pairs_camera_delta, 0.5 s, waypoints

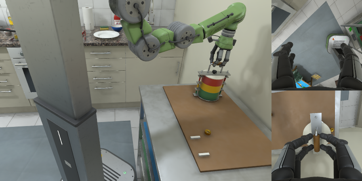R 436 -147 960, -10 83 55, -2 -55 83, 17, tips 18 -17 146, 18 16 146, -18 16 146, -18 -16 146. L -462 -338 1261, -3 83 56, 83 33 -44, 126, tips 18 74 147, 18 -74 147, -18 -74 147, -18 74 147. Base. Camera 629, 3 -83 -56

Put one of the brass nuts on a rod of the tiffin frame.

R: position x=+3 y=-20 z=-32 rotation rx=+0.1 ry=-1.9 rz=-1.9 grip=+13 thumb thumb_x=+0 thumb_y=-6 thumb_z=+1 index index_x=+0 index_y=+7 index_z=+0 middle middle_x=+0 middle_y=+7 middle_z=+1 ring ring_x=+0 ring_y=-7 ring_z=+0 | L: position x=+0 y=+0 z=+0 | base forward=+0 left=+0 turn_left=+0.0
